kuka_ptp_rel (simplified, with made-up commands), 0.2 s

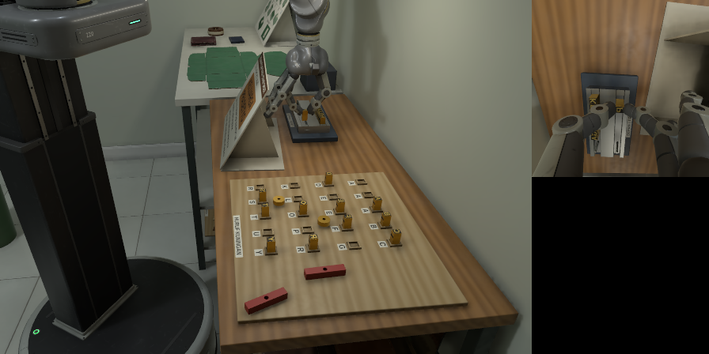R joints -72 60 -31 96 36 43 152, 433 425 910, 0 0 -100, -85 -53 0, 9, tips 0 -19 175, 30 106 171, 0 14 177, -30 95 176. Torso joints 935. Base. Camera 842 -622 1372, -38 76 -53, 89 45 0

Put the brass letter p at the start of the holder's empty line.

PTP_REL {A1 0.47, A2 1.12, A3 0.56, A4 -0.50, A5 0.84, A6 -0.78, A7 -0.27}
GRIP(0.0)
